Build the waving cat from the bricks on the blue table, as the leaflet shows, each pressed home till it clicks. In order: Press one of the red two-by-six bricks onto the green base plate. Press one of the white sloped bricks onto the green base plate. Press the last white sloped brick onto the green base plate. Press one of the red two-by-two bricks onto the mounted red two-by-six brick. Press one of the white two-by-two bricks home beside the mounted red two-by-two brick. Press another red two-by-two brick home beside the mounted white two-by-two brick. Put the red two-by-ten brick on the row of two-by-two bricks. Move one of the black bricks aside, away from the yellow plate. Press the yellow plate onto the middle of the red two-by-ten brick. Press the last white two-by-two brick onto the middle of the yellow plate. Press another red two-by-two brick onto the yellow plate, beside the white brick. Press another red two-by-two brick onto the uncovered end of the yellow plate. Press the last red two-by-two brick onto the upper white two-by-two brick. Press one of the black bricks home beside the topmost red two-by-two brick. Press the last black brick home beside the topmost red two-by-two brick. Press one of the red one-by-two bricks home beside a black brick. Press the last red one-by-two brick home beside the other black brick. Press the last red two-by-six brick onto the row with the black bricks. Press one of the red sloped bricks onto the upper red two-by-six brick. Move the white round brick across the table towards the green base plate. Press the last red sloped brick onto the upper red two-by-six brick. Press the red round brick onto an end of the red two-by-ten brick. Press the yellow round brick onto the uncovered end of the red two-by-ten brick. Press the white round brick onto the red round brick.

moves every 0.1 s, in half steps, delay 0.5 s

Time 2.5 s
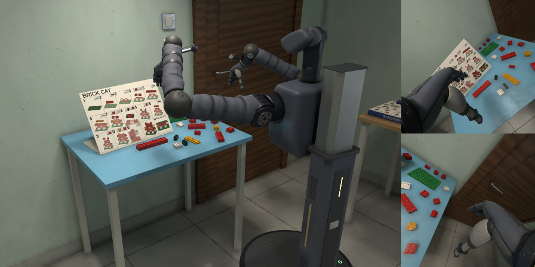C522 R543623716500600500455500589096t515488623i521606624m504606625r487607622l472604602e627610698 L462599623500600500545500411096t515512623i521394624m504394625r487393622l472396602e478589531

hold
R500498500 L500498500
R500492500e500492500 L500492500e500492500
R500482500e500482500 L500482500e500482500
R502472499e500474500 L502472499e500474500
R502466499e500468500 L502466499e500468500
R500460500e500460500 L500458500e502458499
R500452500e498456499 L500452500e504450499
R500454500e498458501 L500454500e502452499
R502456499e500458500 L502456499e500458500
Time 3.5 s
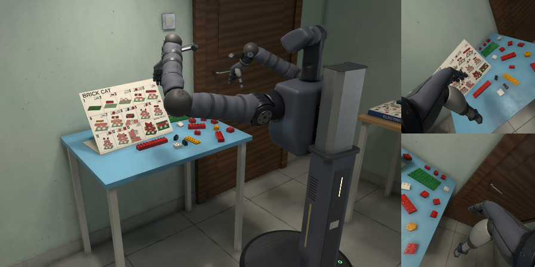C522 R543621716500600500455500589096t515488623i521606624m504606625r487607622l472604602e627608698 L462597623500600500545500411096t515512623i521394624m504394625r487393622l472396602e478587531

R500460500e500460500 L500460500e500460500
R500462500e500460500 L500462500e500460500
R500460500e500460500 L500460500e500460500
R502462499e500460500 L502460499e498462501
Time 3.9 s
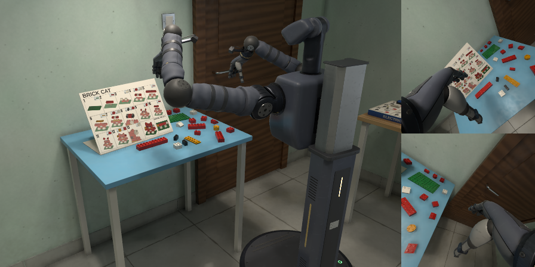C522 R543612716500600500455500589096t515488623i521606624m504606625r487607622l472604602e626600698 L462588623500600500545500411096t515512623i521394624m504394625r487393622l472396602e479578531

R500460500e500460500 L502460499e498462501
R500458500e500456500 L500458500e500458500
R500458500e500458500 L500458500e500458500
R502458499e500458500 L500458500e500458500
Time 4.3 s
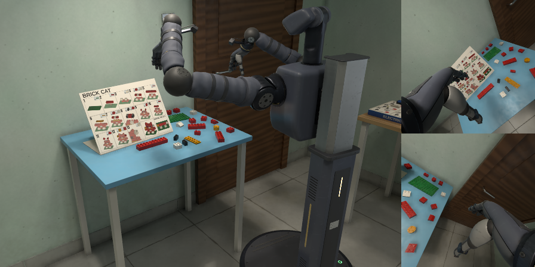C522 R543603716500600500455500589096t515488623i521606624m504606625r487607622l472604602e626591698 L462579623500600500545500411096t515512623i521394624m504394625r487393622l472396602e479568531

R500456500e500458500 L500456500e500456500
R500454500e500456500 L500454500e500454500
R500454500e500454500 L502454499e500454500
R502456499e500454500 L502454499e500456500
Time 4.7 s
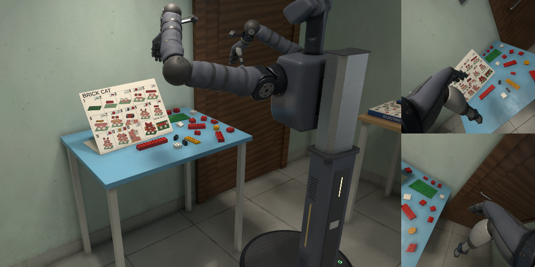C522 R543594716500600500455500589096t515488623i521606624m504606625r487607622l472604602e626582698 L462570623500600500545500411096t515512623i521394624m504394625r487393622l472396602e479560531

R502460499e502458499 L500458500e498460501
R500456500e500456500 L500456500e500458500
R500458500e500458500 L500460500e500460500
R500460500e500462500 L500460500e500460500
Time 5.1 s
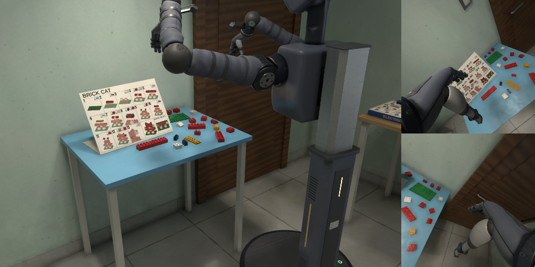C522 R543584716500600500455500589096t515488623i521606624m504606625r487607622l472604602e626572698 L462561623500600500545500411096t515512623i521394624m504394625r487393622l472396602e479550531

R500462500e500462500 L500462500e500462500
R500462500e500462500 L502462499e500462500
R502460499e500462500 L502460499e500462500
R502460499e500462500 L500460500e500460500
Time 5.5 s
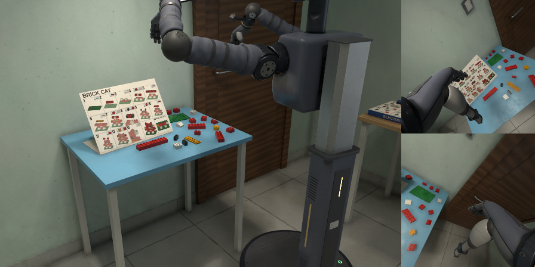C522 R543574716500600500455500589096t515488623i521606624m504606625r487607622l472604602e627563698 L462551623500600500545500411096t515512623i521394624m504394625r487393622l472396602e479540531

R500460500e500460500 L500460500e500460500
R500462500e500460500 L500460500e500462500
R500462500e500462500 L500462500e500464500
R500466500e500466500 L500468500e498468501
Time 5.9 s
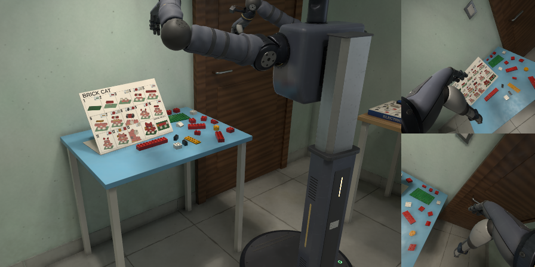C522 R543566716500600500455500589096t515488623i521606624m504606625r487607622l472604602e626554698 L462543623500600500545500411096t515512623i521394624m504394625r487393622l472396602e479532531

R500474500e502470501 L502476499e494476502
R500484500e502480501 L502484499e496486501
L500492500
hold
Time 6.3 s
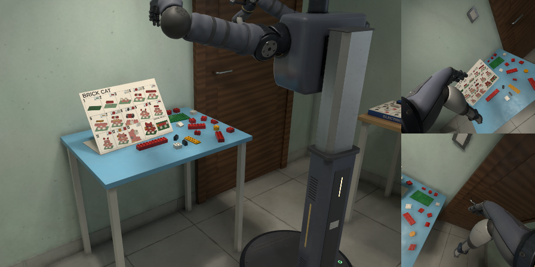C522 R543557716500600500455500589096t515488623i521606624m504606625r487607622l472604602e626546698 L462534623500600500545500411096t515512623i521394624m504394625r487393622l472396602e479523531

hold
hold
hold
hold
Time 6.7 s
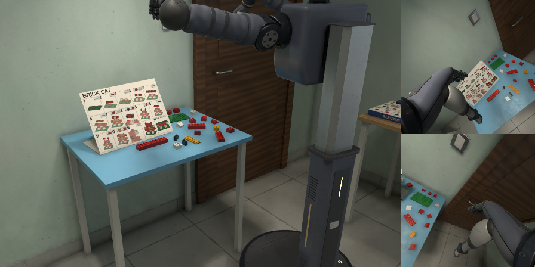C522 R543552716500600500455500589096t515488623i521606624m504606625r487607622l472604602e627539698 L462528623500600500545500411096t515512623i521394624m504394625r487393622l472396602e478518531

Le507484494
Le513474488
Le514474490
hold
hold
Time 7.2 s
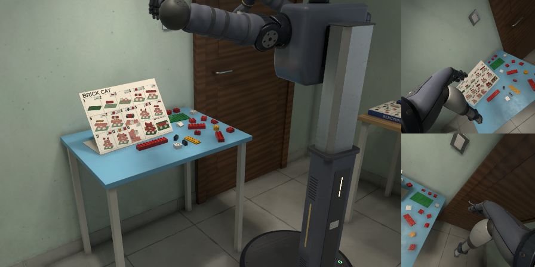C522 R543552716500600500455500589096t515488623i521606624m504606625r487607622l472604602e627539698 L462528623500600500545500411096t515512623i521394624m504394625r487393622l472396602e478518531

hold
L504510486500502500500
L509518474500506500500e489558491
L513522471500508500500e498548484
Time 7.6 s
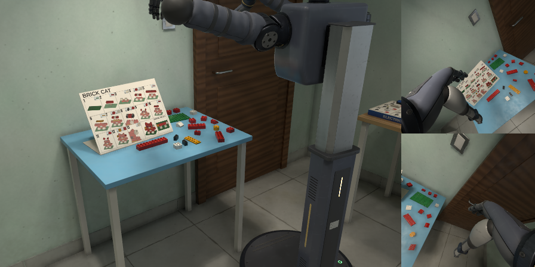C522 R543552716500600500455500589096t515488623i521606624m504606625r487607622l472604602e627539698 L462528623500600500545500411096t515512623i521394624m504394625r487393622l472396602e480514529

L515528466500508500500e523510458
L519542459500510500500e556470428
L522554452500512500500
L524566452500512500500
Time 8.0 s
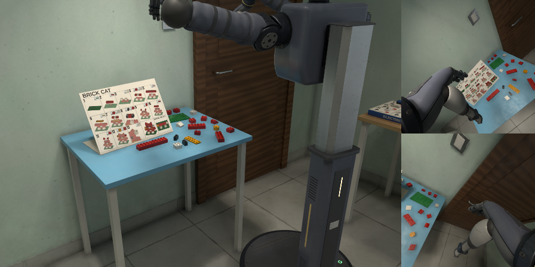C522 R543552716500600500455500589096t515488623i521606624m504606625r487607622l472604602e627539698 L463530621500600500544500410096t515512623i521394624m504394625r487393622l472396602e480516529

L522578452500514500500
L516588456500516500500
L516592460499516498500
R500500500 L514592463499514498500
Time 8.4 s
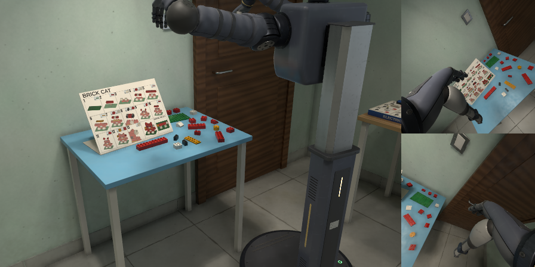C522 R543552716500600500455500589096t515488623i521606624m504606625r487607622l472604602e627539698 L466537614500600500537500407096t515512623i521394624m504394625r487393622l472396602e485519520

L515592465500514500500
L514590469500514500500
L513590471498514501500
L508578477498512501500
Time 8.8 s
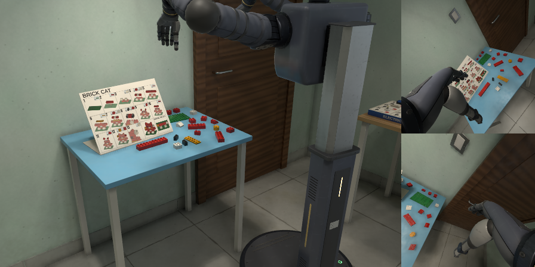C522 R543551716500600500455500589096t515488623i521606624m504606625r487607622l472604602e627539698 L470555604500600501526501404096t515512623i521394624m504394625r487393622l472396602e499517506

L505560482
L503534489500502500500
hold
L502500499
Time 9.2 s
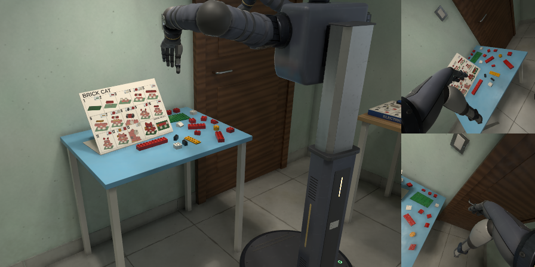C522 R543551716500600500455500589096t515488623i521606624m504606625r487607622l472604602e627539698 L473575596500600501516500401096t515512623i521394624m504394625r487393622l472396602e506519500

hold
R502500499
R526500497500498500500
R559498494500496500500
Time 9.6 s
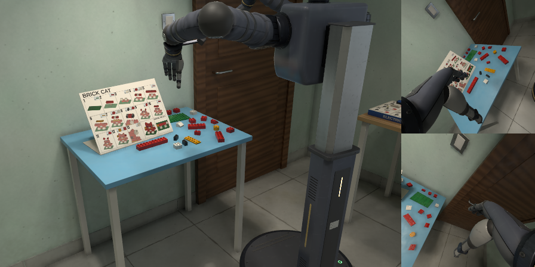C522 R543551716500600500455500589096t515488623i521606624m504606625r487607622l472604602e627539698 L474586593500600500511500401096t515512623i521394624m504394625r487393622l472396602e508520499

R585498492500494500500
R601500490500492500500e600500515
R607504488500492500500e611498510
R607504488500492500500e613508501
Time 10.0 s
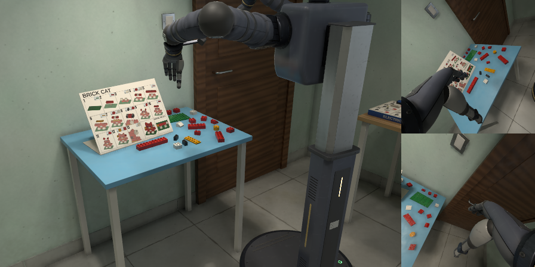C522 R544551716500600500455500589096t515488623i521606624m504606625r487607622l472604602e627539698 L474586593500600500511500401096t515512623i521394624m504394625r487393622l472396602e508520499

R604508487498492501500e608516492
R604508487498492499500e606514484
R604512487499492498500e607512475
R604514487499492498500
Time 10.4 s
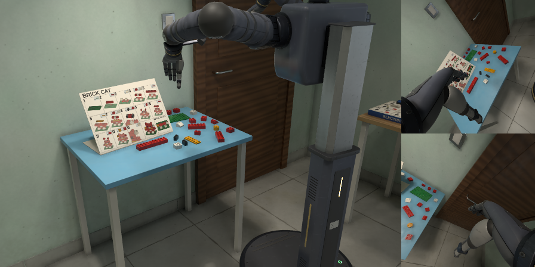C522 R563552714500600501451499587096t515488623i521606624m504606625r487607622l472604602e643541701 L475586593500600500511500401096t515512623i521394624m504394625r487393622l472396602e508520499

R604516487498492499500
R604516487498492501500
R602520485500492500500
R601522483499492498500
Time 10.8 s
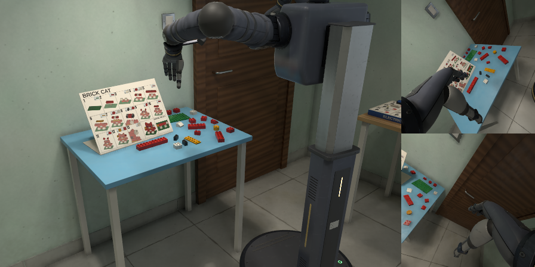C522 R586553711500600500446500584096t515488623i521606624m504606625r487607622l472604602e667544699 L474586593500600500511500401096t515512623i521394624m504394625r487393622l472396602e508520499

R601524483499492498500
R601528483500492500500
R599530482500492500500
R598530480500494500500
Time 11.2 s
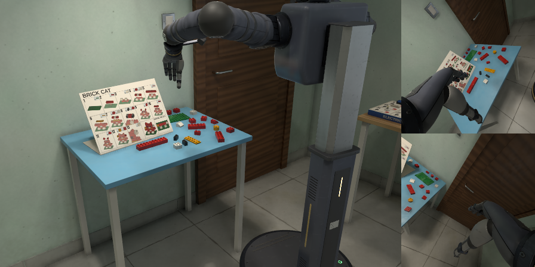C522 R608557708499600500441499580096t515488623i521606624m504606625r487607622l472604602e692546689 L475586593500600500511500401096t515512623i521394624m504394625r487393622l472396602e508520499

R598534480498494501500
R596536481500492500500
R595540483500492500500
R594544481500492500500e505476403
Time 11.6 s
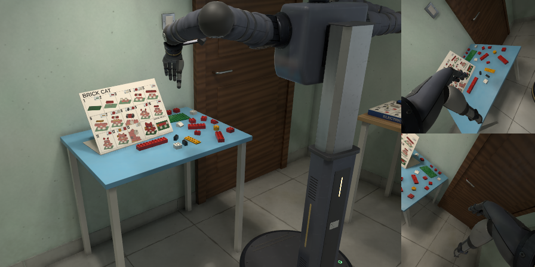C522 R630563704500600500435500576096t515488623i521606624m504606625r487607622l472604602e718538666 L475586593500600500511500401096t515512623i521394624m504394625r487393622l472396602e508520499

R592548480500492500500e505496415
R587550477500494500500
R573546479499496498500
R553538483
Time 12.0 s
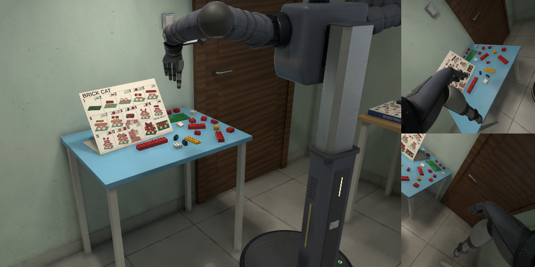C522 R651571700500600500431500573096t515488623i521606624m504606625r487607622l472604602e729518635 L475586593500600500511500401096t515512623i521394624m504394625r487393622l472396602e508520499

R528524490
R510510497
hold
hold
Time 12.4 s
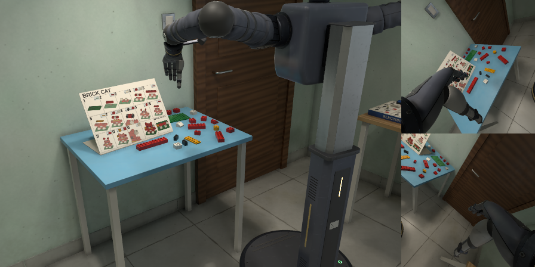C522 R671581695499600500428499569096t515488623i521606624m504606625r487607622l472604602e730516616 L475586593500600500511500401096t515512623i521394624m504394625r487393622l472396602e508520499

hold
B500500504
B500500511
B500500522
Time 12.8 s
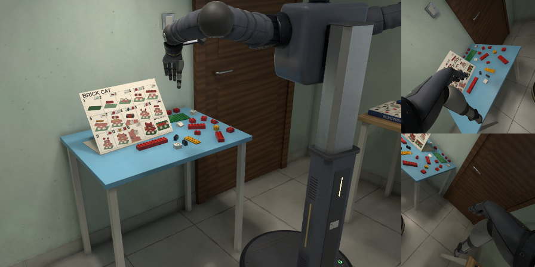C522 R676585693500600500427500569096t515488623i521606624m504606625r487607622l472604602e730516611 L475586593500600500511500401096t515512623i521394624m504394625r487393622l472396602e508520499

B500500532
R498498501 L499500498 B500500541
B500500548
R498500501 B500500555
B500500562
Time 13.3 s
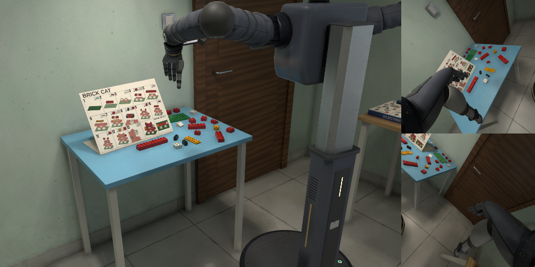C522 R675585694500600500427500568096t515488623i521606624m504606625r487607622l472604602e730516612 L474586591500600500513500401096t515512623i521394624m504394625r487393622l472396602e509520498

L499500498 B500500568
R500500500500498500500 B500500573
B500500577
B500500579
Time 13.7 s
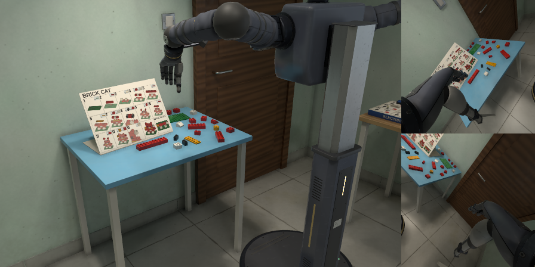C522 R660585701500600500419500559096t515488623i521606624m504606625r487607622l472604602e725516626 L474586575500600500524500403096t515512623i521394624m504394625r487393622l472396602e519520487

B500500581
B500500581
B500500580
B500500577
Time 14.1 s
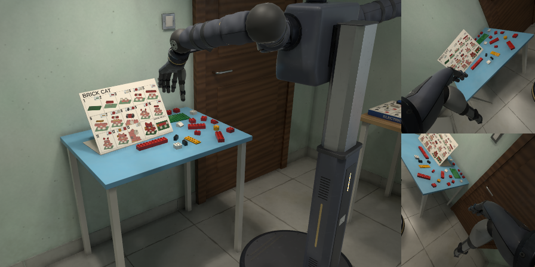C522 R634585709500600500409500541096t515488623i521606624m504606625r487607622l472604602e713516649 L477586548500600500543500410096t515512623i521394624m504394625r487393622l472396602e540520470

B500500574
B500500570
B500500564
B500500557
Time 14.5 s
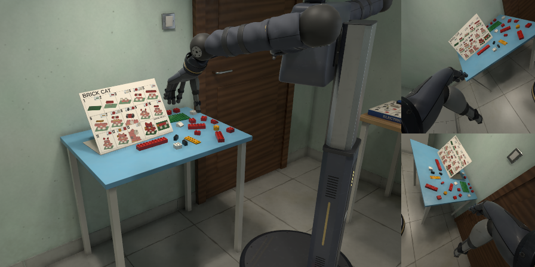C522 R602585712500600500402500517096t515488623i521606624m504606625r487607622l472604602e692516673 L488586517500600500564500423096t515512623i521394624m504394625r487393622l472396602e568520457

B500500550
L501500502 B500500542
B500500534
L498500501 B500500524
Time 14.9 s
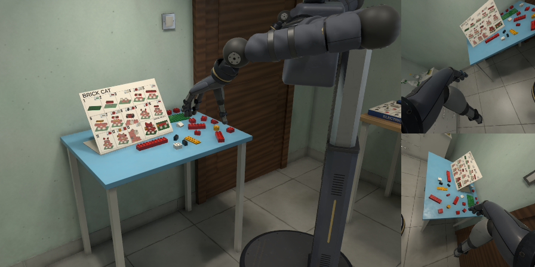C522 R572585707500600500400500495096t515488623i521606624m504606625r487607622l472604602e669516689 L505586492500600500580500439096t515512623i521394624m504394625r487393622l472396602e596520451

R502500501 L498500501 B500500515
R502500501500502500500 L499500502
B506500501
B517500501
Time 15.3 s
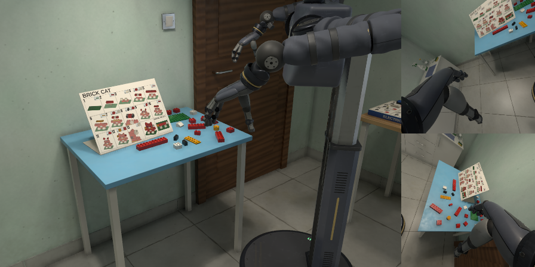C522 R552585700500600500402500479096t515488623i521606624m504606625r487607622l472604602e651516697 L520586477500600500588500453096t515512623i521394624m504394625r487393622l472396602e616520451

B528500503
B538500506
B547500507
B555500508
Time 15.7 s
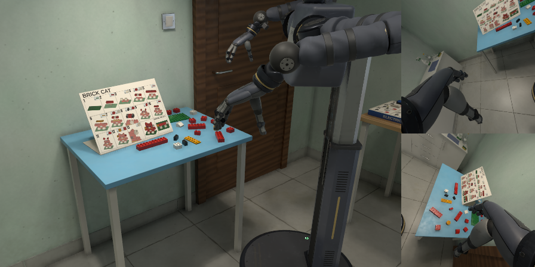C522 R546585697500600500403500475096t515488623i521606624m504606625r487607622l472604602e645516699 L525586473500600500590500457096t515512623i521394624m504394625r487393622l472396602e622520451

B560501509
B564501510
L498500499 B566501509
B566500508
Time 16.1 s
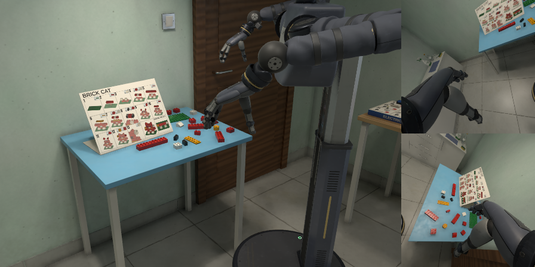C522 R535585697500600500403500474096t515488623i521606624m504606625r487607622l472604602e633516700 L515586473500600500591500458096t515512623i521394624m504394625r487393622l472396602e612520452

B564500508
B561501509
B555501509
B548500506
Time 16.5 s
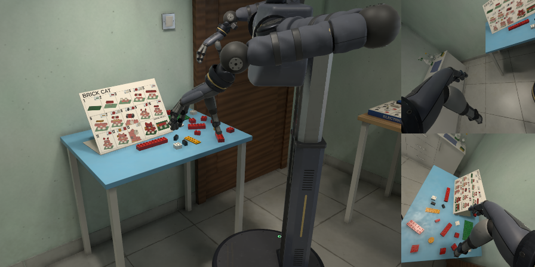C522 R505585697500600500404500471096t515488623i521606624m504606625r487607622l472604602e604516703 L492586473500600500592500460096t515512623i521394624m504394625r487393622l472396602e590520455

B540500503
B530500505
B519500504
hold
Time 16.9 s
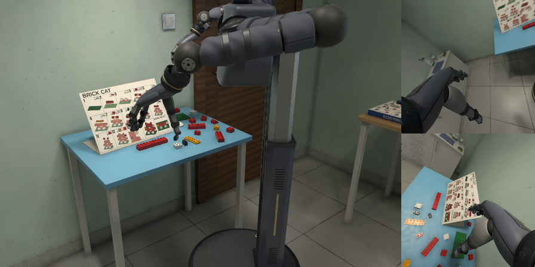C522 R474586697501600500405501469096t515488623i521606624m504606625r487607622l472604602e573516705 L466586472500600500593500463096t515512623i521394624m504394625r487393622l472396602e565520456

B501500498
B500500493
B500500487
B500500481
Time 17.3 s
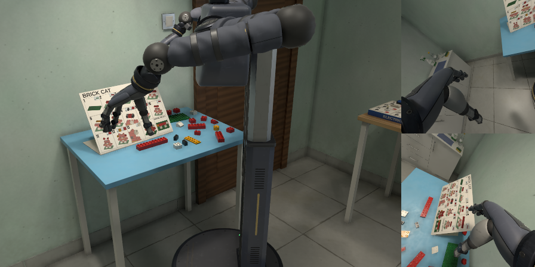C522 R452586696501600500406501467096t515488623i521606624m504606625r487607622l472604602e551516706 L449586471500600500593500464096t515512623i521394624m504394625r487393622l472396602e548520457

B501500476
R501500502 B502500471
L501500502 B501500466
B501500461
